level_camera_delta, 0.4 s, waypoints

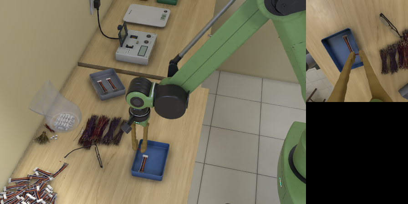R -9 1132 953, 1 100 0, -93 1 36, 12. Camera 1189, 2 69 72, 100 -3 0

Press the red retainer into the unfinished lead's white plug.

R492506501500483500499
